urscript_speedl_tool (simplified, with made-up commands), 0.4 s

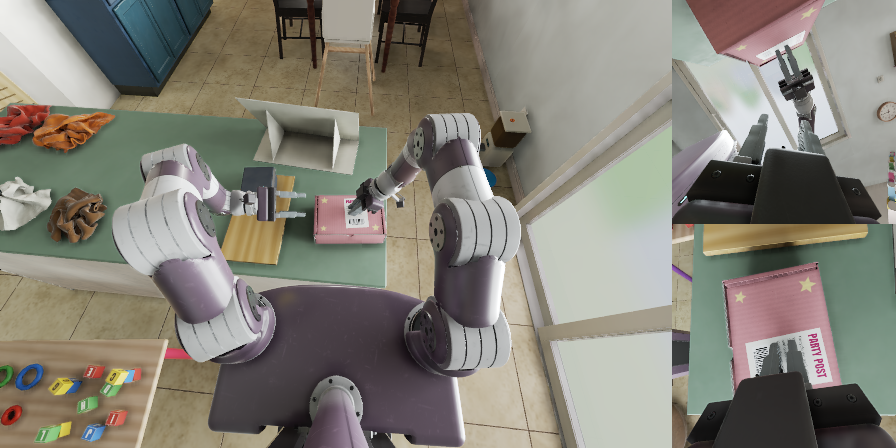R 58 753 453, -53 85 -1, -2 -1 100, 12. L -101 646 406, 99 14 5, 4 -58 81, 44. Base. Head 3 62. Camera 843, 0 88 47, 100 0 0

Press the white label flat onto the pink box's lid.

right: speedl(in_tool([0.008, -0.004, -0.008, 0.00, 0.00, 0.00]), a=5)
right: rq_move(220)
left: speedl(in_tool([0.000, 0.000, 0.000, 0.00, 0.00, 0.00]), a=5)
left: rq_move(136)
set_base([0.000, 0.000, 0.000])
set_head([0.00, 0.00])
